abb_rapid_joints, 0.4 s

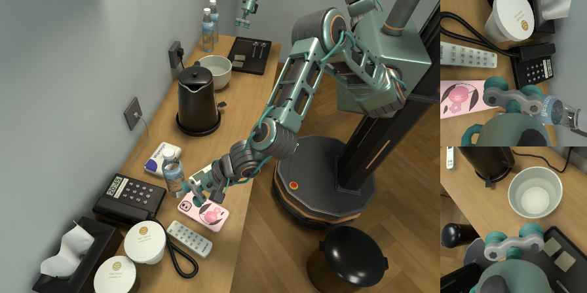R joints 145 22 42 97 17 -41 129, 570 -66 244, 17 52 -84, 86 -49 -13, 40. L joints 134 16 -62 93 -47 5 -134, 544 665 150, 65 27 -71, 74 -43 52, 40. Torso joints 489. Camera 396 957 748, 15 -61 -78, -97 -25 1
T_ROB_R: MoveAbsJ [144.5,21.6,41.9,97.0,16.7,-40.7,129.0], vmax, fine, tool0;
T_ROB_R: g_MoveTo 40.0;
T_ROB_L: MoveAbsJ [134.3,16.0,-62.0,92.9,-46.7,4.7,-134.4], vmax, fine, tool0;
T_ROB_L: g_MoveTo 40.0;
Set_torso [488.7];

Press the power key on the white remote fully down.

T_ROB_R: MoveAbsJ [144.6,21.7,41.9,97.0,16.7,-40.9,129.0], vmax, fine, tool0;
T_ROB_L: MoveAbsJ [125.5,22.0,-50.5,83.4,-31.6,12.7,-120.1], vmax, fine, tool0;
